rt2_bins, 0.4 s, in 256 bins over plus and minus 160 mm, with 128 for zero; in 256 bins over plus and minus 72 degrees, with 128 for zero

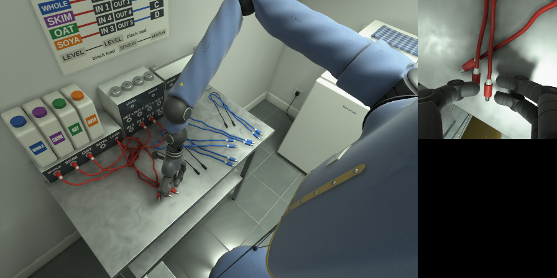R 564 64 22, -9 24 -97, 22 -94 -25, 24, tips 0 -24 159, 15 23 160, -15 22 160. Base. Camera 244 390 898, 31 -55 -77, -80 -59 10

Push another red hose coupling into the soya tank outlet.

0 132 114 120 110 123 139 215 128 128 128 128 128 128 128 128 128 128 128 128
